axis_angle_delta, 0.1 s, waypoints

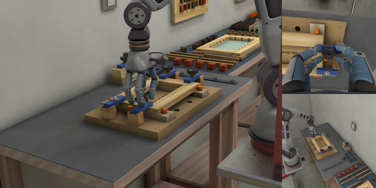R 660 207 74, 0 0 -100, -11 99 0, 35, tips 19 -26 146, 18 25 146, -18 26 146, -18 -26 146. Base. Camera -60 1215 531, 55 -77 -34, -82 -57 -5

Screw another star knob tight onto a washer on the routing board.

position: 0.0 0.0 0.0; rotation: 0.00 0.00 1.00 33.6; gripper: 3.6; thumb: 0.0 0.0 0.0; index: 0.0 0.0 0.0; middle: 0.0 0.1 0.0; ring: 0.0 0.0 0.0
base: 0.0 0.0 0.0
